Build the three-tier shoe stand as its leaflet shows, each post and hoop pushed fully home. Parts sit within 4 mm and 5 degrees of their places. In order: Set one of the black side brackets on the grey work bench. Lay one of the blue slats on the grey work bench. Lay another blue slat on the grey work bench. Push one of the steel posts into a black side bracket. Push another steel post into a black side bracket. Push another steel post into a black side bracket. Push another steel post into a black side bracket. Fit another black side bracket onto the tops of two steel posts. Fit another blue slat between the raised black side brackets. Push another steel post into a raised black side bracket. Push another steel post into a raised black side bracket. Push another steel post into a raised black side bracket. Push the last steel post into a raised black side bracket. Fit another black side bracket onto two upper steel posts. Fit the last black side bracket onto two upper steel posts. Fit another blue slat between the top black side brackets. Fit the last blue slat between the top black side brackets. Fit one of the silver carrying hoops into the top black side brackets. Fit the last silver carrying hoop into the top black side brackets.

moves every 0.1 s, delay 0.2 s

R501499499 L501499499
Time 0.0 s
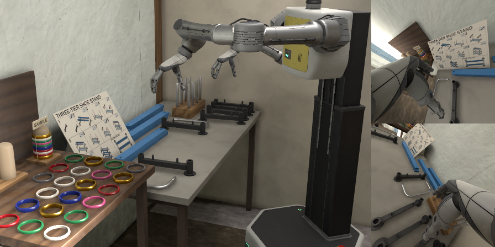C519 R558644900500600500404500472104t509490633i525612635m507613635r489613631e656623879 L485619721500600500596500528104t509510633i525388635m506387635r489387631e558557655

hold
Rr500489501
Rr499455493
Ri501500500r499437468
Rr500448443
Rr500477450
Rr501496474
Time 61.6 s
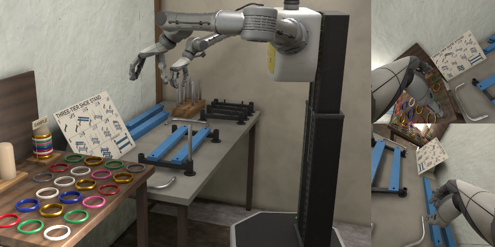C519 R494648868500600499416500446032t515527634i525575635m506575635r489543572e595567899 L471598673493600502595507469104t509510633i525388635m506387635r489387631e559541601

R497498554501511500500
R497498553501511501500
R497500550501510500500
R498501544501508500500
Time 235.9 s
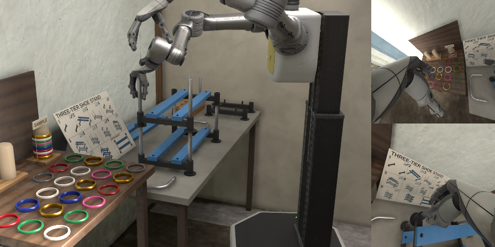C519 R456626720500600500428500569030t515527634i526573635m507574635r489544570e511559783 L475561644514599504596486525104t509510633i525388635m506387635r489387631e563529602

Rr500500501
hold
R501495501
R501483501
R502472501e501482499
R502467501
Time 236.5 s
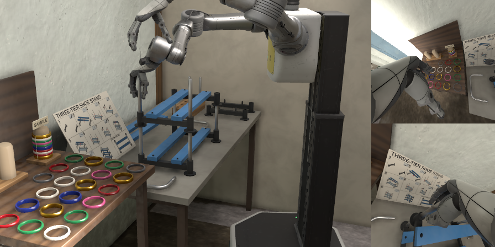C519 R455623720500600500428500569029t515528634i526573635m506573635r489544571e511557783 L475561644514599504596486525104t509510633i525388635m506387635r489387631e563529602

R501465501t500499500i500501500m500502500
R501464501
R502466503t500499500e502478497
R503468506e504470501
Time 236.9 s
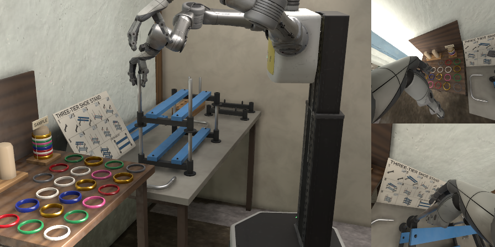C519 R456609719500600500428500569031t515527634i526574635m506574635r489544571e511548784 L475561644514599504596486525104t509510633i525388635m506387635r489387631e563530602

R505474515e502473509
R510488530
R514501544
R516509552
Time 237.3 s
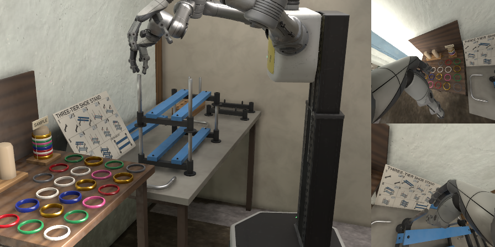C519 R458599728499600500428500569032t515527634i526574635m506575635r489544571e512538791 L475561643514599504596486525104t509510633i525388635m506387635r489387631e563529602

R516510553501501499500e500501547
R516512552501503499500e503501545
R517512551500505499500e505502545
R517513552500505499500
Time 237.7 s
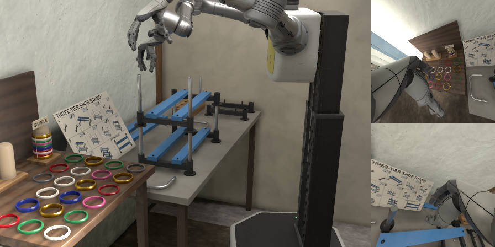C519 R465604750499600500430500571032t515527634i526574635m506575635r489544571e512537813 L475561644514599504596486525104t509510633i525388635m506387635r489387631e563530602

R516513552501506499500
R516514552501506499500
R516513552500507499500
R516514552500507499500e515504539
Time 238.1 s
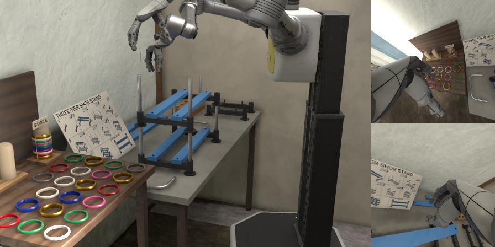C519 R471610772499600500436500577032t515527634i526574635m506575635r489544571e515539833 L475561644514599504596486525104t509510633i525388635m506387635r489387631e563529602

R516513552501507500500
R517512551501508500500
R517512551500508499500
R516513552500508499500
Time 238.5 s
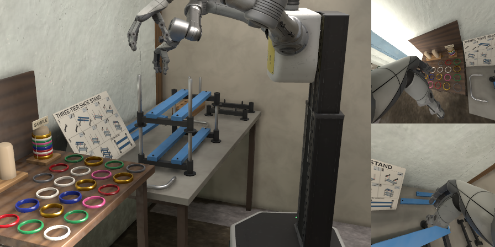C519 R477615791499600500443499582032t515527634i526574635m506575635r489544571e523541850 L475561644514599504596486525104t509510633i525388635m506387635r489387631e563530602

R516513552501508500500e524503534
R516512551501509500500e525502532
R517511551500509500500e528503532
R516511551500509500500e528504529
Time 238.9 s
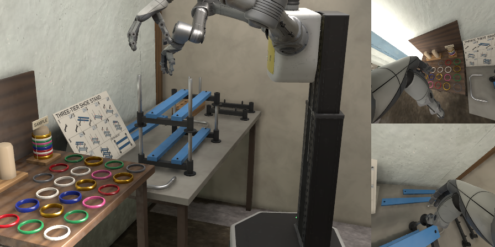C519 R483621813500600500454500589032t515527634i526574635m506575635r489544571e534543866 L475561644514599504596486525104t509510633i525388635m506387635r489387631e563530602

R514510543500507499500e524503523
R508505524500504500500
R503501507
R501498500501500500500
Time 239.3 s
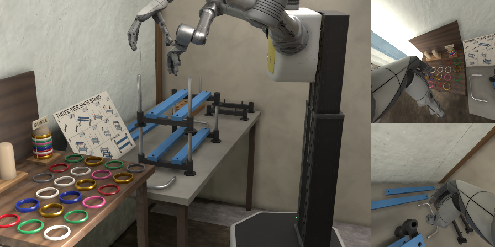C519 R488625830500600499463501593032t515527634i526574635m506575635r489544571e544544876 L475561644514599504596486525104t509510633i525388635m506387635r489387631e563529602

hold
R503501508500502500500
R509506528500505500500
R515509545500508500500 L502498502
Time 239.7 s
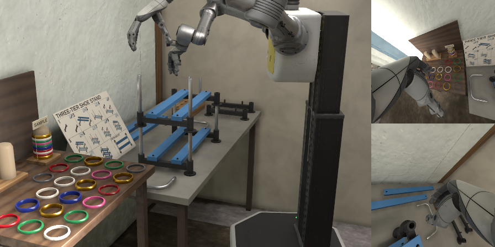C519 R488625831500600500464500593032t515527634i526574635m506575635r489544571e545544877 L475561644514599504596486525104t509510633i525388635m506387635r489387631e563529602

R518510552500509500500
R517510552500509500500e532499520
R516510551500509500500e530497516
R516510551500509500500
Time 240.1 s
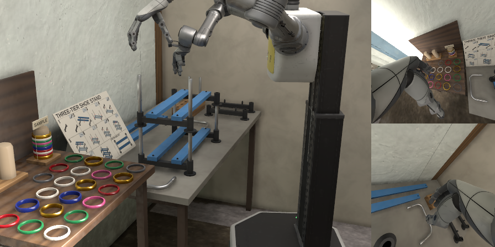C519 R495629851500600500475500597032t515527634i526574635m506575635r489544571e558545886 L475561644514599504596486525104t509510633i525388635m506387635r489387631e563529602

R517509551500509500500
R517508551501509501500
R517509552501509501500
R516508551500508500500
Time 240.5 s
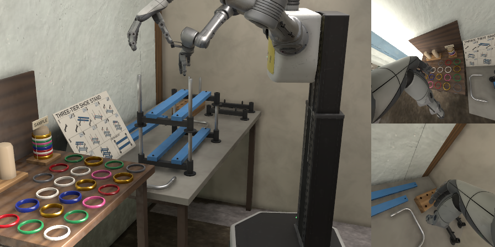C519 R501633873500600500489500599032t515527634i526574635m506575635r489544571e572544892 L475561644514599504596486525104t509510633i525388635m506387635r489387631e563530602

R516508551500508500500e521495506
R517508551501508501500
R517508550501508501500
R518508551500508500500
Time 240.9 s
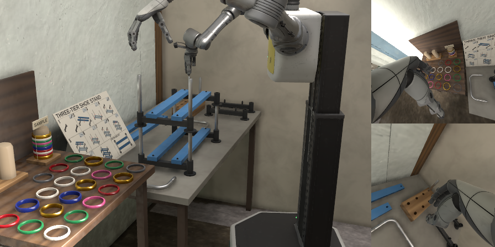C519 R508637896500600500501500600032t515527634i526574635m506575635r489544571e582543895 L475561644514599504596486525104t509510633i525388635m506387635r489387631e563529602

R517508551500507500500
R517508551501507500500
R516508550501507500500
R516509550501506501500
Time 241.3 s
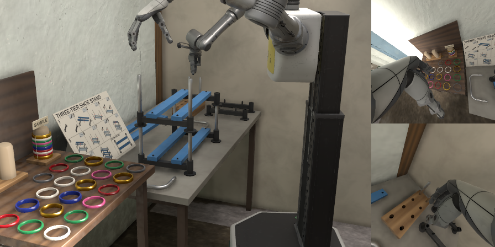C519 R514641918500600499512501599032t515527634i526574635m506575635r489544571e588544897 L475561644514599504596486525104t509510633i525388635m506387635r489387631e563530602

R516510548501505501500e498502500
R515510545501505500500e496505500
R512508539501504500500e495507500
R511509531501503500500
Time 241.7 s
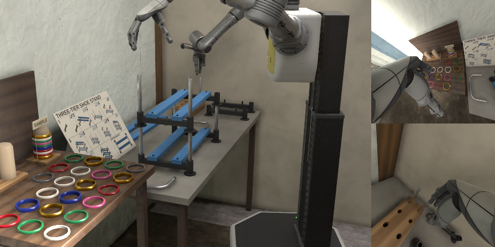C519 R521646939500600499520501598032t515527634i526574635m506575635r489544571e589545897 L475561644514599504596486525104t509510633i525388635m506387635r489387631e563530602

R507508521
R505506512501501501500
R503503505
R501501502
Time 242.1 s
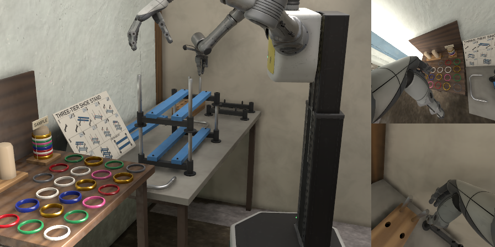C519 R524650949500600500523500597032t515527634i526574635m506575635r489544571e587548897 L475561644514599504596486525104t509510633i525388635m506387635r489387631e563530602

R500499500
hold
hold
hold
hold
